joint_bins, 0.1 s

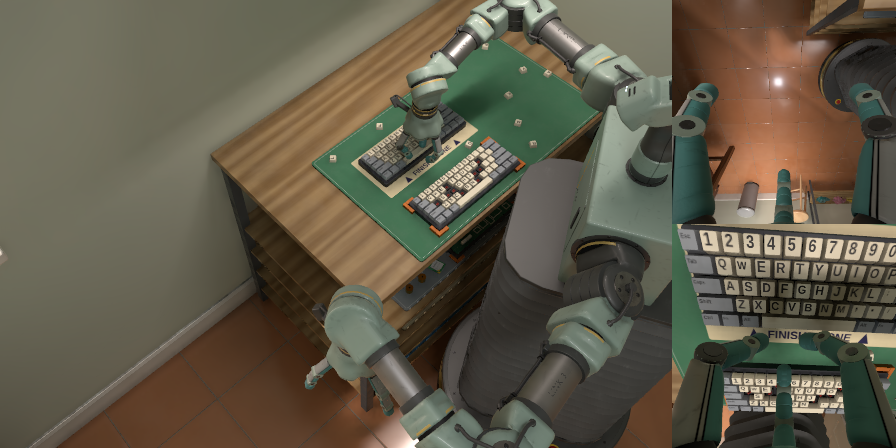R joints 91 46 -103 111 -122 94 3, 459 -221 69, -1 0 -100, -83 -56 0, 39, tips 0 -27 147, 24 14 147, -24 14 147. L joints 120 74 -105 108 -122 126 -100, 403 433 245, 0 0 -100, 0 -100 0, 142, tips 0 82 147, 71 -41 147, -71 -41 147. Torso joints 343. Base. Camera 257 825 1386, 21 -50 -84, -94 -34 -4

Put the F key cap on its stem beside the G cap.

130 127 124 114 134 124 88 71 128 128 128 128 128 128 128 128 128 128 128 128 128 128 128 128 255 128 128 128 128 128 128 128 128 128 128 128 128 128
